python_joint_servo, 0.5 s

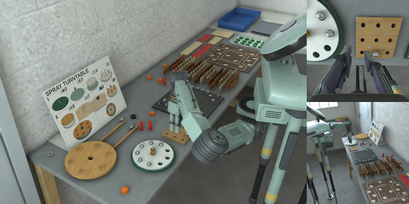R joints -68 107 65 132 -119 -96 -49, 537 -21 91, 0 0 -100, -35 -94 0, 28. Torso joints 605. Base. Camera 394 1103 992, 18 -81 -56, -98 -21 -1
arm.servo_j([-1.184, 1.868, 1.135, 2.309, -2.079, -1.673, -0.858])
arm.gripper.move(0.028)
torso.move(0.605)
base.move(0.000, 0.000, 0.000)

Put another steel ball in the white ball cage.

arm.servo_j([-1.105, 1.880, 1.175, 2.459, -2.070, -1.564, -1.056])
